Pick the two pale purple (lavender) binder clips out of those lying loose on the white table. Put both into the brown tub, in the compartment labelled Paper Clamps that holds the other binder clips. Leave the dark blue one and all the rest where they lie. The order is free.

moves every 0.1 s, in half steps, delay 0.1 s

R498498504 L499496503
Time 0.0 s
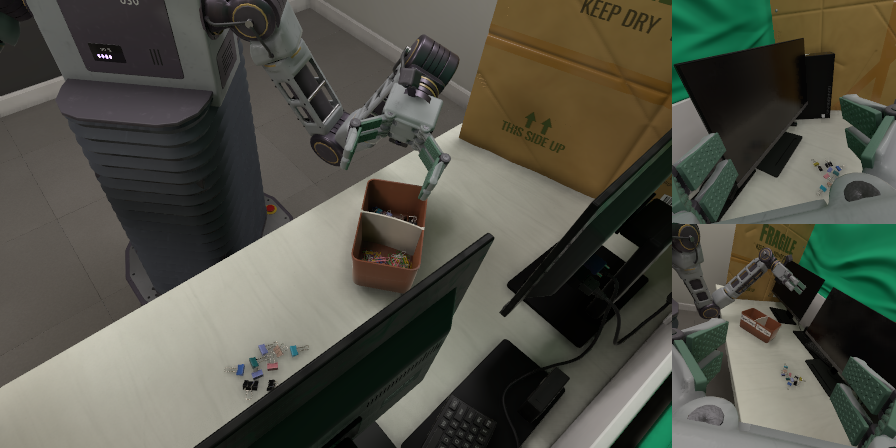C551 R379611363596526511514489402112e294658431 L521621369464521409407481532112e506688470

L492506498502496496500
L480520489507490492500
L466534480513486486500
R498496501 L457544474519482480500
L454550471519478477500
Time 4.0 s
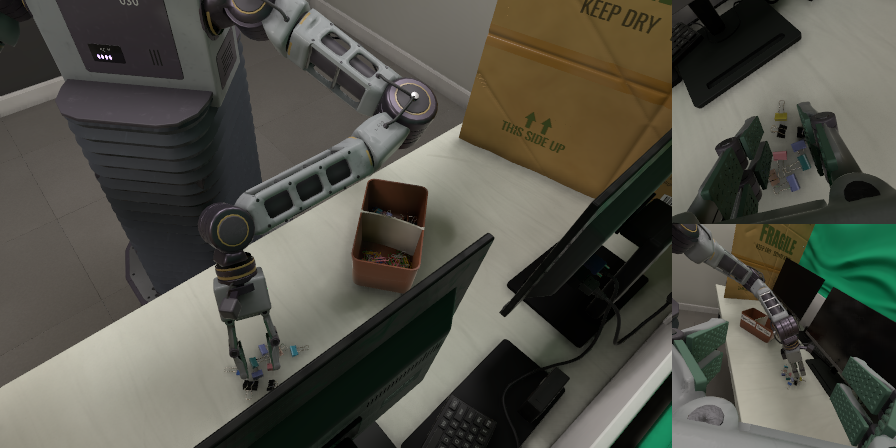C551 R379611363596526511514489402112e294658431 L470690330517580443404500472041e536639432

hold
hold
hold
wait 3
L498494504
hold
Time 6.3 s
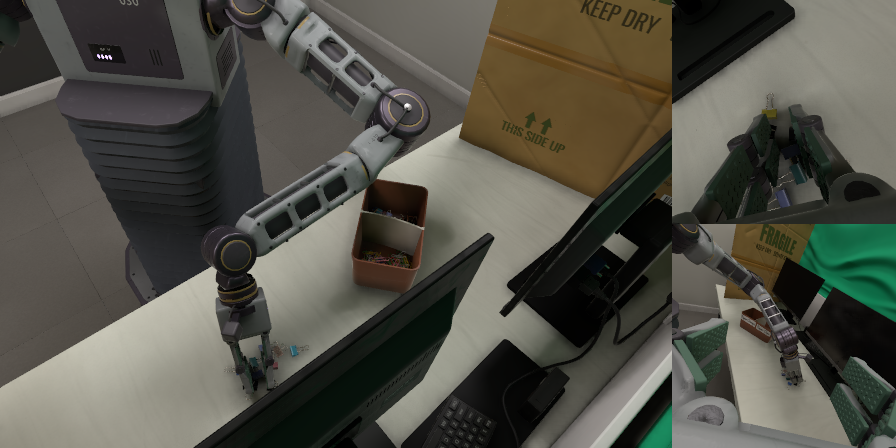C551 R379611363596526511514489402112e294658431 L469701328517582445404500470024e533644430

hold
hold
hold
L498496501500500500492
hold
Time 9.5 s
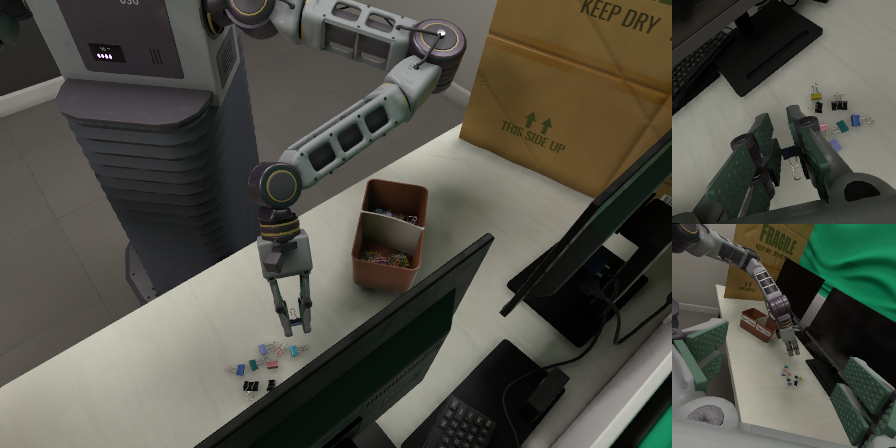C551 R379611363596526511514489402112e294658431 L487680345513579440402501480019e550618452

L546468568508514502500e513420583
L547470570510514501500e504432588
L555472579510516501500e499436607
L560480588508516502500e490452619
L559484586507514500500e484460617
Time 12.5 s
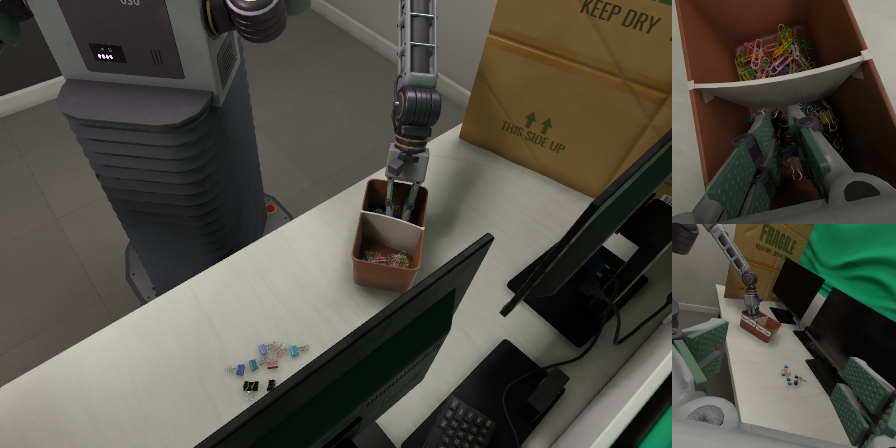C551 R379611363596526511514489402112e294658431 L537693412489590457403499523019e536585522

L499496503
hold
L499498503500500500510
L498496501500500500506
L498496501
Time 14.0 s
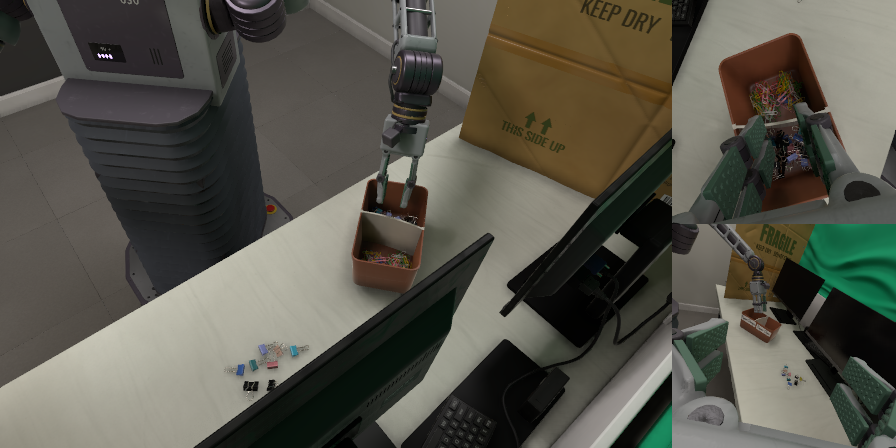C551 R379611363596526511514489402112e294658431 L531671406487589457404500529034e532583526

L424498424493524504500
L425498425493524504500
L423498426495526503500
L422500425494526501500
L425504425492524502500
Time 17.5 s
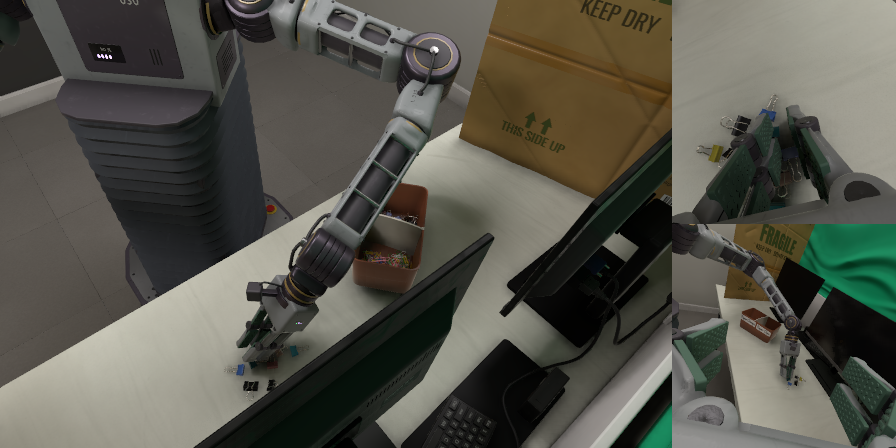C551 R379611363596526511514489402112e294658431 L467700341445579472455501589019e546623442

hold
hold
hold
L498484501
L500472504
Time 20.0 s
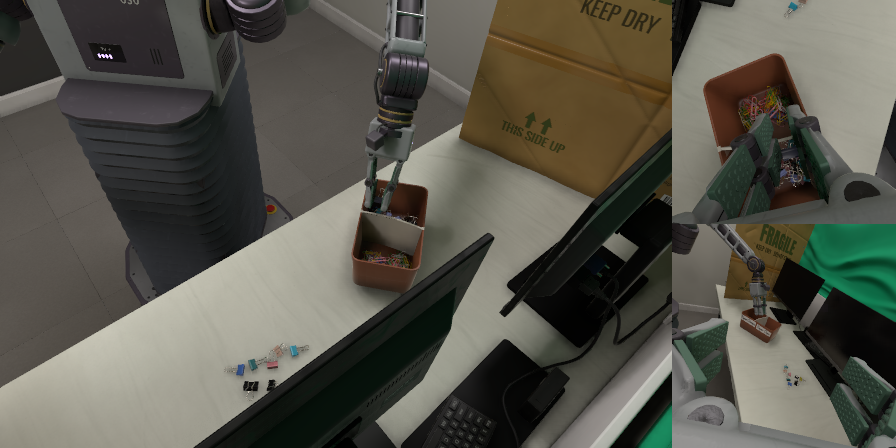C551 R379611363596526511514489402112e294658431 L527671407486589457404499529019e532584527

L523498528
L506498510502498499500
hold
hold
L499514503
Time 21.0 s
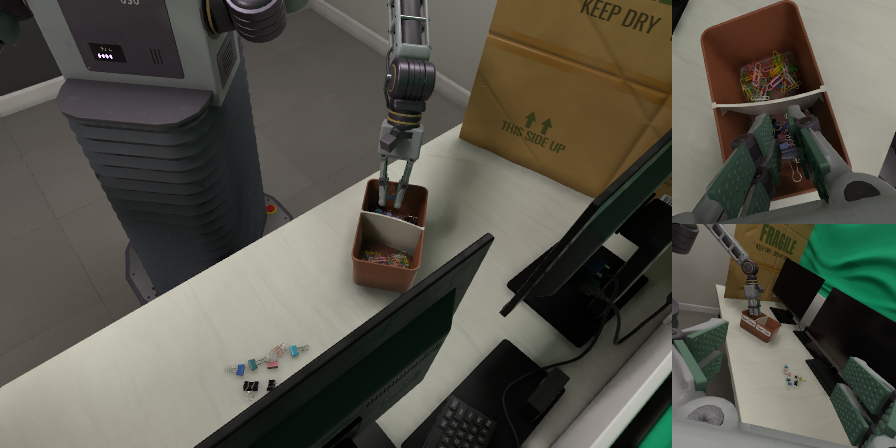C551 R379611363596526511514489402112e294658431 L533680414490590457403500523019e530583529

L498550504
L499540503
L499522503
hold
hold
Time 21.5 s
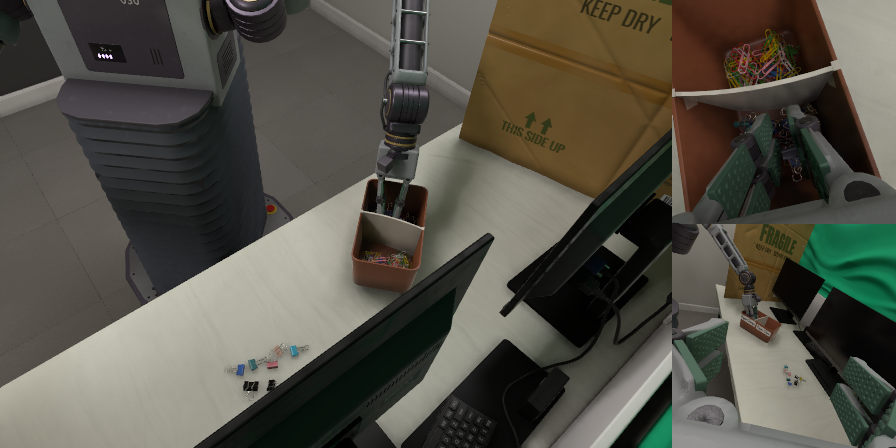C551 R379611363596526511514489402112e294658431 L533693414490590457403500523019e535583522

hold
L499496503500500500510
L499496503500500500506
hold
hold
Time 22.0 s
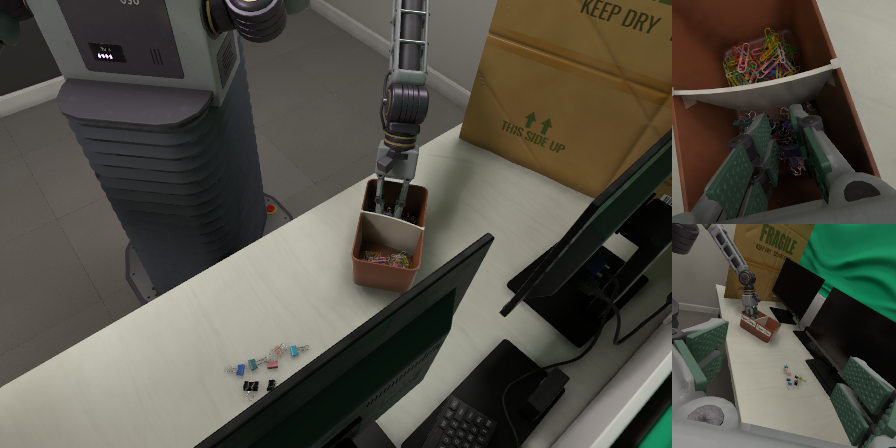C551 R379611363596526511514489402112e294658431 L533693414491590458403500523027e535583522

L498492501e500508504
L498470501
L499440503
L499412503
L499396498498500501500e466496540
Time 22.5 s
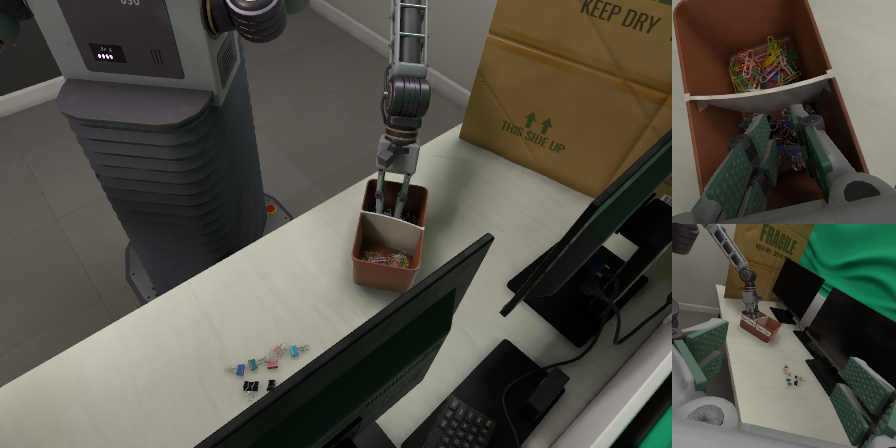C551 R379611363596526511514489402112e294658431 L533687414491590457403500522025e532583526

L502392480490500503500e475518537
L509398463482500505540e491530524
L514418455482500505540e505528509
L512438461484500504540e511526499
L505466476489500501540
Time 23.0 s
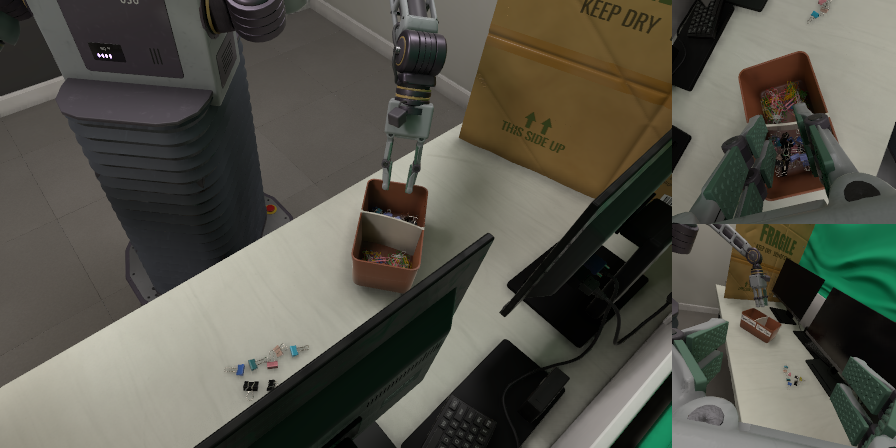C551 R379611363596526511514489402112e294658431 L534661407488585449403500522040e527586534

L502484492494500501540
L498494501498500501534
hold
hold
L498498501
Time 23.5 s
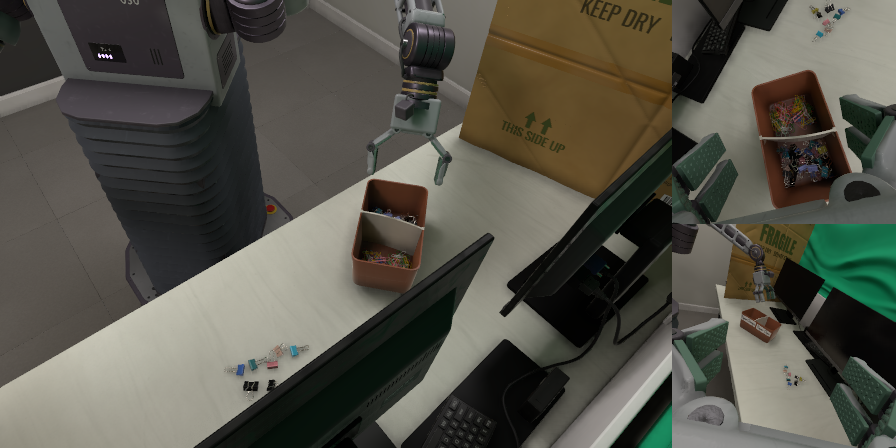C551 R379611363596526511514489402112e294658431 L535657404487583446403500522112e527588534

hold
hold
hold
hold
hold
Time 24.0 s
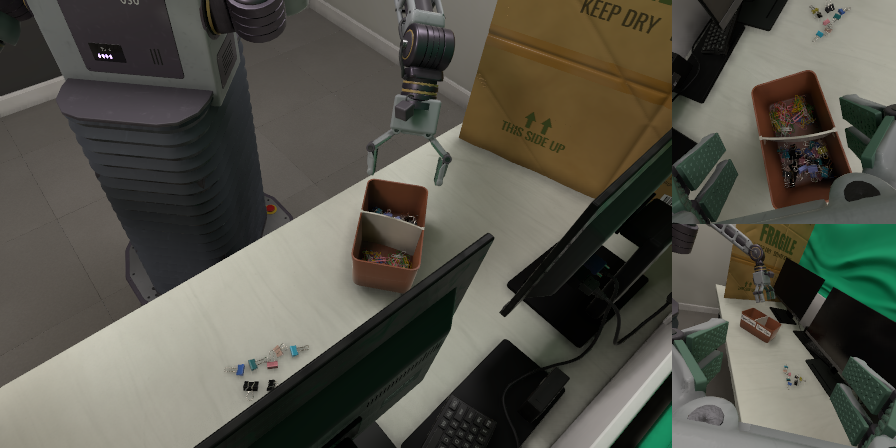C551 R379611363596526511514489402112e294658431 L535657404487583445403500522112e527588534

hold
hold
hold
hold
hold
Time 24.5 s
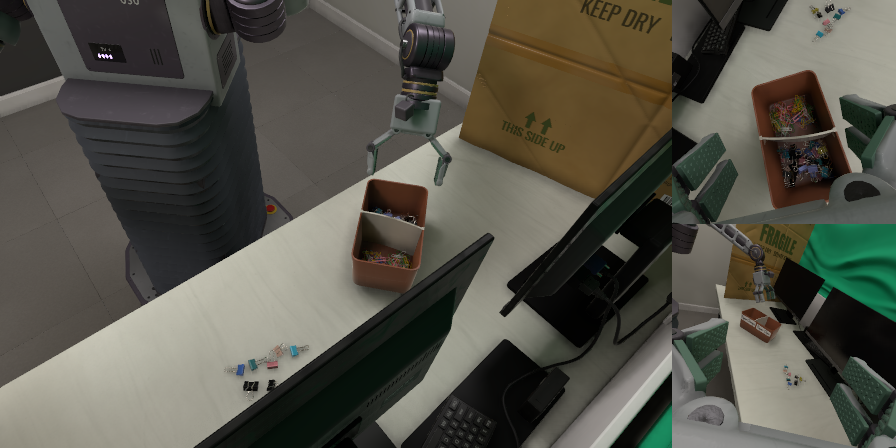C551 R379611363596526511514489402112e294658431 L535657404487583445403500522112e527588534

done
